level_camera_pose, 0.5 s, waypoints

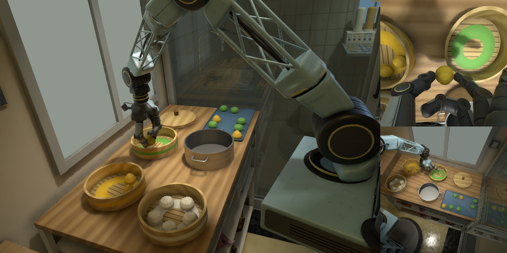R -219 529 971, 1 100 4, 44 -4 90, 41, tips 0 -31 178, 30 127 155, 0 34 180, -30 -25 119. Camera 654, -4 45 89, 100 8 0
R445632493501600504544496590041t500500500i500500500m500500500r500500500

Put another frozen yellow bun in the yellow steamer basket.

R414635464503600502587497550026t500506498m500491498
